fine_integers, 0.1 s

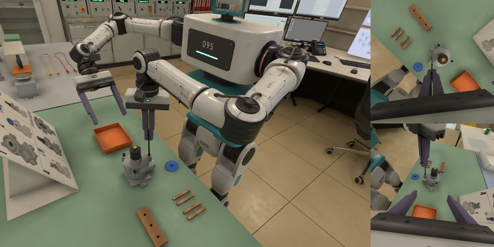R 445 -172 175, 0 71 -70, 100 0 0, 100. L 389 -2 165, 0 0 -100, 77 -64 0, 4. Base. Camera 702 468 612, -59 -57 -57, -73 67 8
44507,-17230,17532,-17563,-17586,-7313,10007,38925,-232,16518,28398,13366,-32,440,0,0,0

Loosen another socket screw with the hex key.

44481,-17242,17517,-17563,-17584,-7314,10007,38925,-233,17218,28683,12743,-33,0,-3,-2,0
